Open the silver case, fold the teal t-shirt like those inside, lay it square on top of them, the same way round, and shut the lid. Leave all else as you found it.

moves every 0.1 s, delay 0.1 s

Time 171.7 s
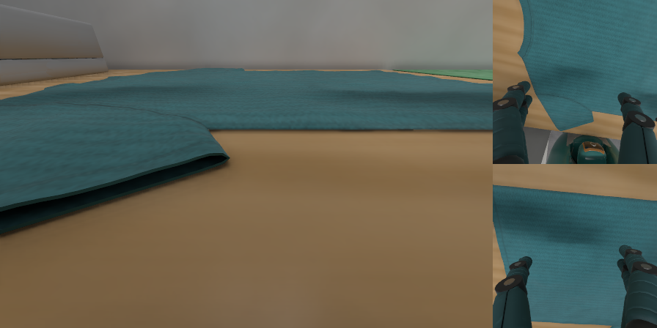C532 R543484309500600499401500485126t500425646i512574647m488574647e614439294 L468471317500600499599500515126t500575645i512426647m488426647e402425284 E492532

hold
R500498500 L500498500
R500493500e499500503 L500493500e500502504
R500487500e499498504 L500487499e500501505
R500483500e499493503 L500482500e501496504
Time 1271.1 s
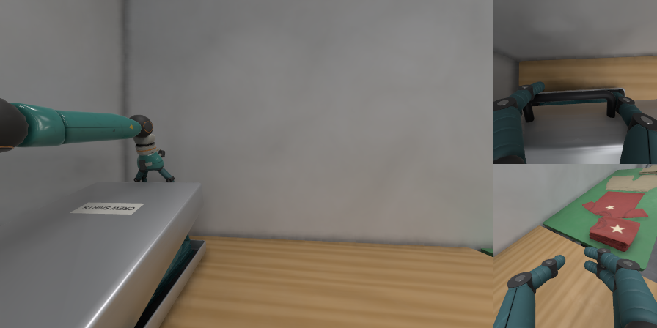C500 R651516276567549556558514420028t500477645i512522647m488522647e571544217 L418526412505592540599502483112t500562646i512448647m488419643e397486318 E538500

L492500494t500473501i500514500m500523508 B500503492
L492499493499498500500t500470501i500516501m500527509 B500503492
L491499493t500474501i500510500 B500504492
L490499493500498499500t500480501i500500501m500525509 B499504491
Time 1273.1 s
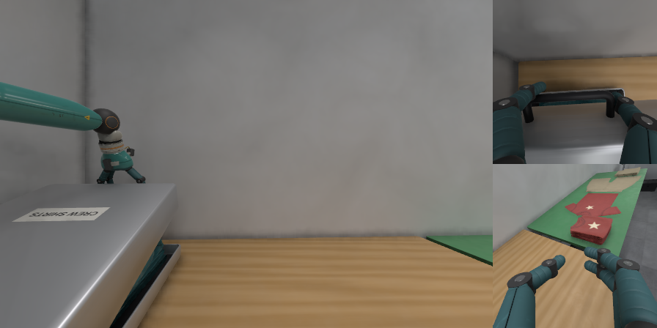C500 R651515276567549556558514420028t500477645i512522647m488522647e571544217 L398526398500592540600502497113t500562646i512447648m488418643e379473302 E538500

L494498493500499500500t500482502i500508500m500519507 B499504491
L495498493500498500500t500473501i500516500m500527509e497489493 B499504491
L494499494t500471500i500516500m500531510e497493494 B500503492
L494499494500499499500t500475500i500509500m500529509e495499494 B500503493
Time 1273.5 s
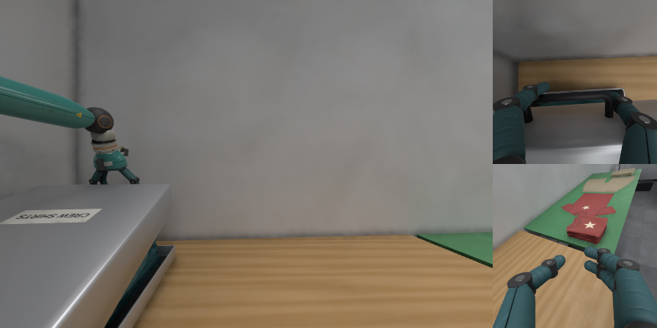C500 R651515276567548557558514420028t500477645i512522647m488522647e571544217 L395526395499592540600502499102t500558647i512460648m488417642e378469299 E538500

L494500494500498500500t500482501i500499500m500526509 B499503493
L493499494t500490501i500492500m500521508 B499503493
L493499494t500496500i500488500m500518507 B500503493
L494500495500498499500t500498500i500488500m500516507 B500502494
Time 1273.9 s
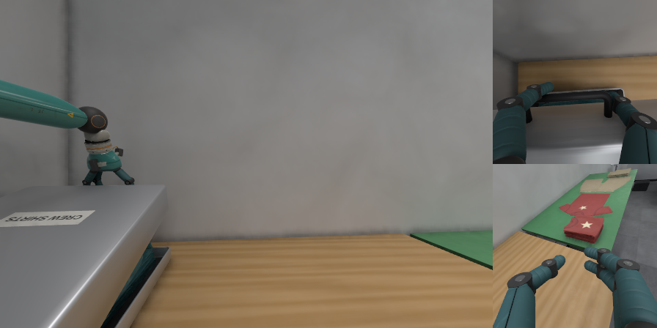C500 R651516276567549556558514420028t500477645i512522647m488522647e571545217 L392526393498592540600502501106t500559647i512457648m488417642e375472297 E538500

L496500496t500498500i500490499m500513505 B500502494
L497499496t500498500i500493499m500512505 B499502495
L498499496500499500500t500495501i500498500m500515506 B499502495
L497500495t500489501i500504500m500517507 B500502496
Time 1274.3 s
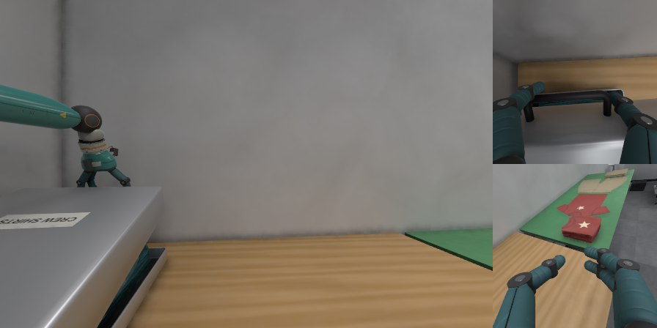C500 R651516276567549556558514420028t500477645i512522647m488522647e571545216 L390526391498591540600502503108t500559646i512447647m488422644e373474295 E538500

L497500495t500482501i500507501m500522507 B500501496
L497501497499499500500t500508499i500490499m500508500 B500501497
L500500501500500500500i500487499m500503498 B500500501
Lt500515498
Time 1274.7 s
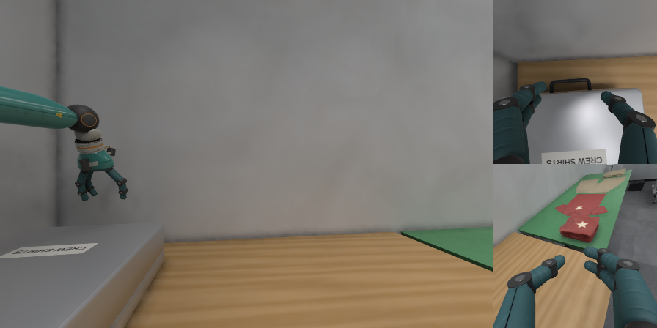C500 R651516276567549556558514420028t500477645i512522647m488522647e571545216 L389526390497592540600502503104t500561647i512441647m488439648e372475295 E538500

hold
hold
hold
L500500500
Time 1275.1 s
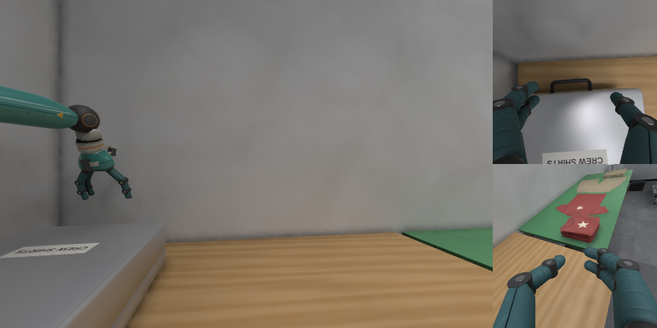C500 R651516276567549556558514420028t500477645i512522647m488522647e571545216 L389526390497592540600502503109t500564646i512438647m488437647e372475295 E538500

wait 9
L500498500500501500500t500504500i500496500m500496500
L501497500501503500500t500510500i500489500m500490500
L502498499501504500500
L503499498500504500500t500506500m500494500
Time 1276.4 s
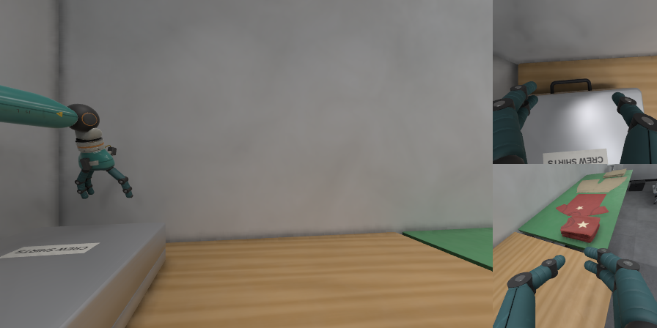C500 R651516276567549556558514420028t500477645i512522647m488522647e571545216 L390525390499591541600502500126t500572646i512428647m488429647e372476294 E538500

L506498498499504500500
L509498498500504500500
L513498497500505500500
L516497495500505500500
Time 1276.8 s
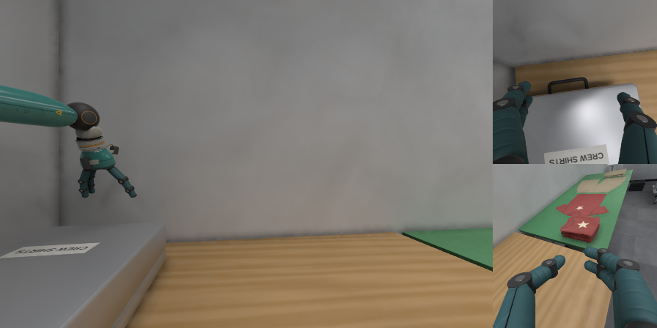C500 R651516276567549556558514420028t500477645i512522647m488522647e571545216 L393525390501591541600502494126t500574646i512427647m488427647e372476294 E538500

L520495494500506500500
L524495494500506500500
L529495493500506499500
L533494491500506499500
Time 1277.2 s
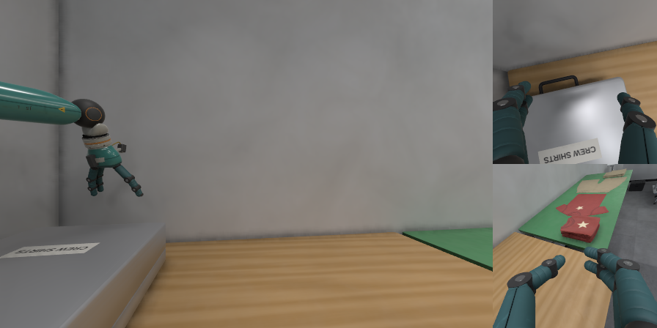C500 R651516276567549556558514420028t500477645i512522647m488522647e571545216 L402523387504591541599502486126t500574646i512427647m488427647e372475294 E538500

L536493490500506500500
L540492489500506500500
L544491488500506500500
L547491487500506500500
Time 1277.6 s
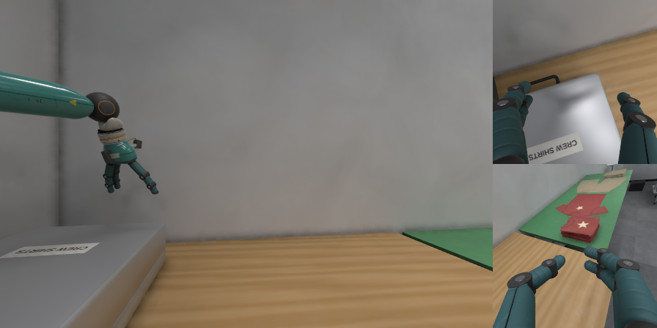C500 R651516276567549556558514420028t500477645i512522647m488522647e571545216 L418520383508591540597502477126t500574646i512427647m488427647e375471296 E538500

L549490487500506500500
L550490487500506499500
L551490486500506499500
L551490486499505500500
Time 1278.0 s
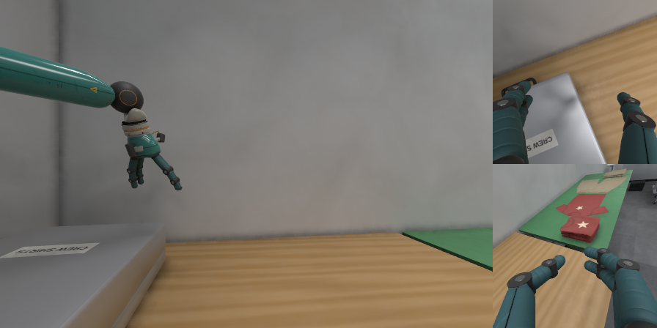C500 R651516276567549556558514419028t500477645i512522647m488522647e571545216 L439516377511591540595502469126t500574646i512427647m488427647e383458300 E538500

L549490487499504500500e531465507
L546491487500504499500
L542492488500504499500
L536492490500504499500
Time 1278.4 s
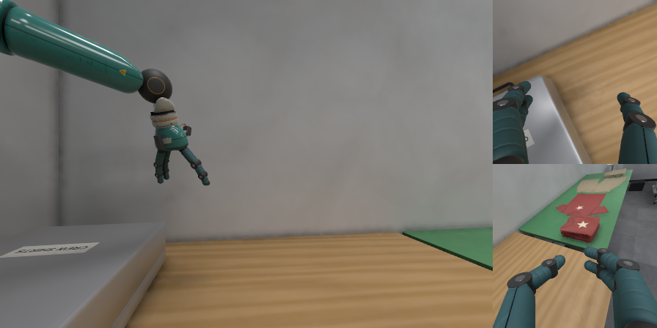C500 R650516276567549556558514419028t500477645i512522647m488522647e571544217 L460511371513591538593502463126t500574646i512427647m488427647e396444302 E538500

L521496494
L507499498
hold
hold
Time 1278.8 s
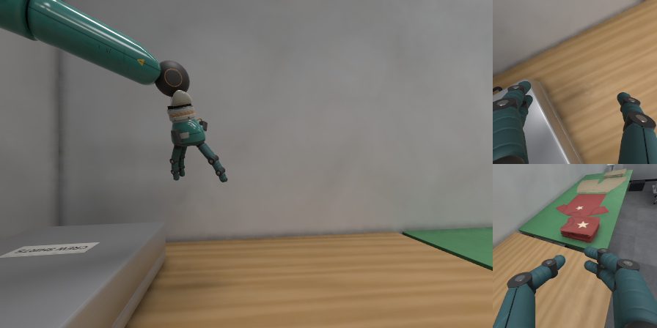C500 R651515276567549556558514420028t500477645i512522647m488522647e571544217 L467510369515591538592502461126t500574646i512427647m488427647e401441303 E538500

hold
hold
L500502501
L500503501
hold
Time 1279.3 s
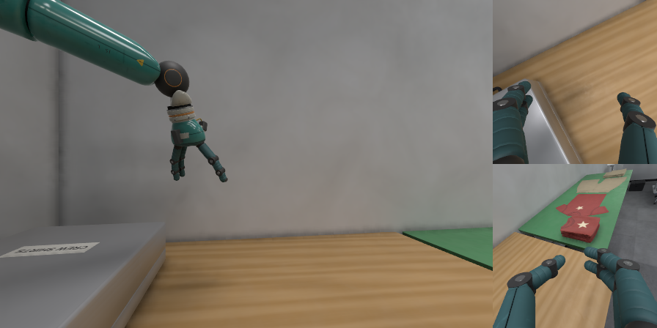C500 R651515276567549556558514420028t500477645i512522647m488522647e571544217 L467510370515591538592501461126t500574646i512427647m488427647e401441303 E538500

hold
L500500500
hold
hold
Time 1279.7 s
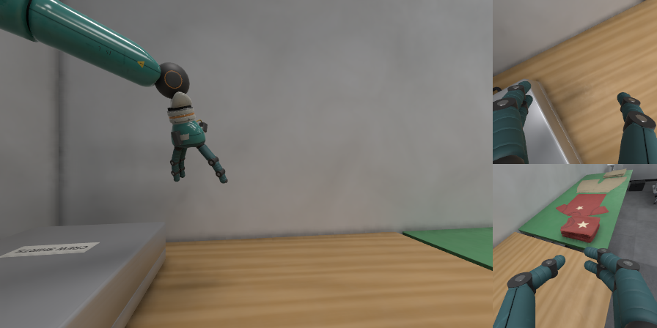C500 R651515276567549556558514420028t500477645i512522647m488522647e571544217 L467511370515591538592501461126t500574646i512427647m488427647e401441303 E538500

hold
hold
hold
hold
